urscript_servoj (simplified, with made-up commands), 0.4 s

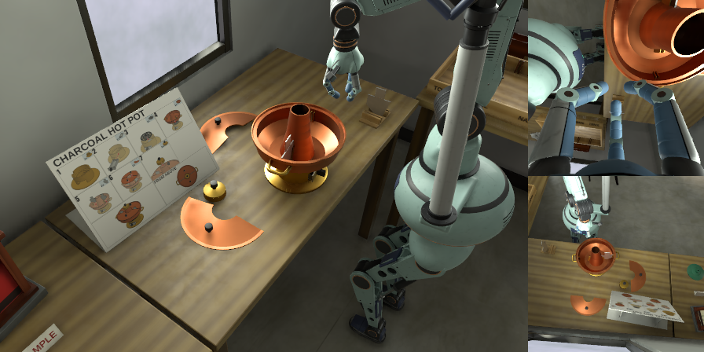R joints -26 -11 121 -7 71 54, 262 108 1135, -8 -10 -99, 91 -42 -3, 27, tips 0 -22 147, 19 11 147, -19 11 147. Torso joints 282. Base. Camera -180 1103 1888, 41 -57 -71, -81 -59 0
servoj([-0.4602, -0.1971, 2.1113, -0.1227, 1.2333, 0.9349])
rq_move(206)
set_thumb([0.000, -0.022, 0.147])
set_index([0.019, 0.011, 0.147])
set_middle([-0.019, 0.011, 0.147])
set_torso([0.282])
set_base([0.000, 0.000, 0.0000])

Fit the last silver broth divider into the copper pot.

servoj([-0.1277, -0.2012, 2.1888, -0.0941, 1.1860, 0.8834])
set_middle([-0.019, 0.010, 0.147])
